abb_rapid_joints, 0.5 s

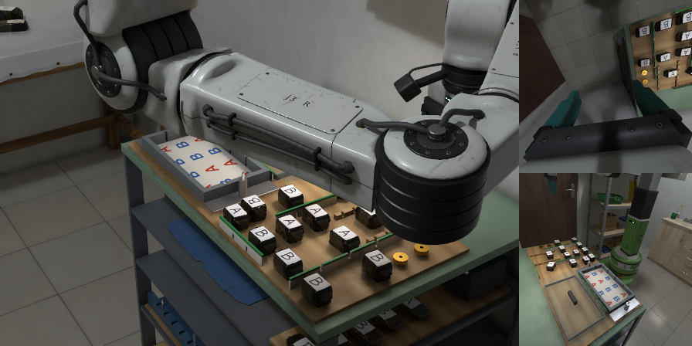R joints 73 86 -81 110 -91 100 -143, 719 -129 343, 0 0 -100, 0 100 0, 94. Torso joints 494. Base. Camera 56 -784 871, 41 75 -52, 88 -48 1
MoveAbsJ [72.8,85.7,-81.1,109.8,-91.0,99.8,-143.4], vmax, fine, tool0;
g_MoveTo 94.0;
Set_torso [493.6];
Set_base [0.0,0.0,0.0];

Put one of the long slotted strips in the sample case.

MoveAbsJ [72.8,85.7,-81.1,109.8,-91.1,99.8,-143.4], vmax, fine, tool0;
Set_base [-7.1,95.6,-0.1];
